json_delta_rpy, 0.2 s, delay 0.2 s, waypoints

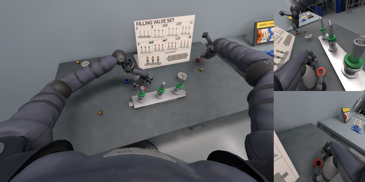R 782 -455 32, 26 22 -94, 64 -77 0, 29, tips 16 16 107, 16 78 108, 6 44 74, -10 40 66, -22 39 60. L 473 -14 31, -32 -12 -94, -34 94 -1, 29, tips 16 -17 107, 16 -78 108, 6 -44 74, -10 -40 66, -22 -39 60. Base. Camera 121 4 504, 55 3 -83, 6 -100 0

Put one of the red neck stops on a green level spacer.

{"right": {"position": {"x": 0.3, "y": 0.1, "z": -0.4}, "grip": 0.30, "thumb": {"thumb_x": 0.4, "thumb_y": -0.5, "thumb_z": -0.3}, "index": {"index_x": -0.1, "index_y": 0.0, "index_z": 0.0}, "middle": {"middle_x": 0.0, "middle_y": -0.4, "middle_z": 0.5}, "ring": {"ring_x": -0.1, "ring_y": 0.0, "ring_z": 0.0}, "little": {"little_x": 0.2, "little_y": 0.0, "little_z": 0.0}}, "left": {"position": {"x": -0.5, "y": 0.1, "z": -13.0}, "rotation": {"roll": 0.5, "pitch": 0.3, "yaw": 0.1}, "grip": 0.29, "thumb": {"thumb_x": 0.0, "thumb_y": -0.1, "thumb_z": 0.0}, "index": {"index_x": -0.1, "index_y": 1.0, "index_z": 0.0}, "middle": {"middle_x": 0.0, "middle_y": -0.1, "middle_z": 0.1}, "ring": {"ring_x": 0.0, "ring_y": 0.1, "ring_z": -0.1}, "little": {"little_x": -0.3, "little_y": -1.0, "little_z": -1.3}}}
